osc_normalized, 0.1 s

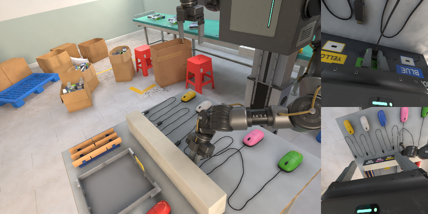R 368 -113 1256, 0 0 -100, 0 100 0, 110. L 589 119 837, 48 0 -88, 0 100 0, 17. Camera 894 507 1502, -38 -72 -59, -82 55 -14

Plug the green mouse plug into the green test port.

[0.002, 0.000, 0.000, 0.000, 0.000, 0.000, -1.00, 0.000, 0.001, 0.000, 0.000, -0.002, -0.012, 0.42]
